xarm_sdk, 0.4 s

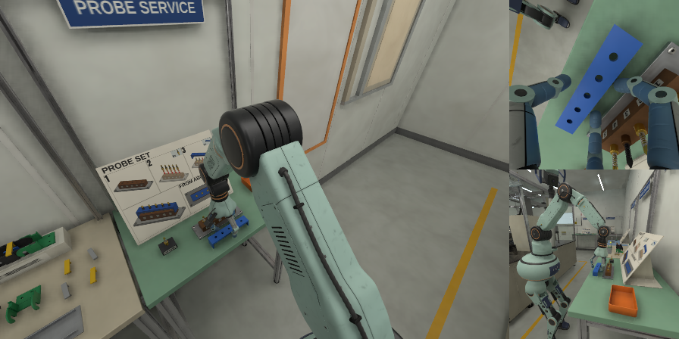R 465 -65 908, -15 -1 -99, 99 1 -15, 61, tips 0 -42 146, 30 20 145, -31 20 145. Base. Camera 38 155 1553, 61 -50 -62, -63 -77 0
arm.set_servo_cartesian([465.0, -64.9, 907.7, -171.6, 0.6, 90.5])
arm.set_gripper_position(364)
arm.move_thumb(0.0, -42.2, 146.3)
arm.move_index(30.3, 20.2, 145.1)
arm.move_middle(-30.6, 20.1, 145.4)
base.move(0.0, 0.0, 0.0)

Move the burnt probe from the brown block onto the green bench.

arm.set_servo_cartesian([465.1, -64.9, 908.0, -171.7, 0.6, 90.5])
arm.set_gripper_position(365)
arm.move_thumb(0.0, -38.6, 146.6)
arm.move_index(33.2, 20.0, 146.0)
arm.move_middle(-33.0, 19.9, 145.9)
